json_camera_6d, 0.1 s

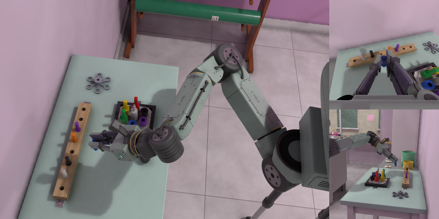R -192 91 1051, -80 3 60, 38 -74 55, 11. Base. Camera 1054, 7 -57 -82
{"arm": {"position": [-0.192, 0.091, 1.051], "rotation": [-0.458, -0.669, -0.585, 0.384, -0.743, 0.548], "gripper": 0.011}, "base": [0.000, 0.000, 0.000]}

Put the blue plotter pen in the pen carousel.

{"arm": {"position": [-0.156, 0.060, 1.077], "rotation": [-0.437, -0.704, -0.559, 0.463, -0.709, 0.531], "gripper": 0.007}, "base": [0.000, 0.000, 0.000]}
